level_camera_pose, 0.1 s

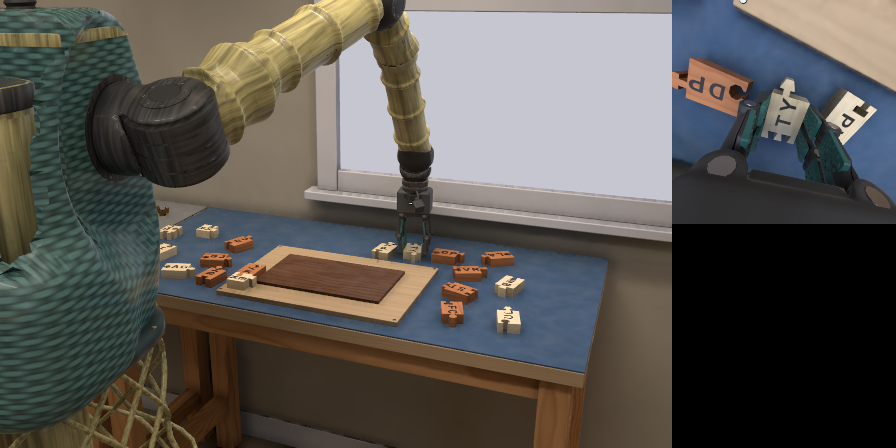R 187 650 1714, 1 100 0, -96 1 28, 43. Base. Camera 678, 0 33 95, 100 1 0
R547663679501600500404501528043 B500500500

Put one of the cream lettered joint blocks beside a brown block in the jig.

R547660679501600500404501528033
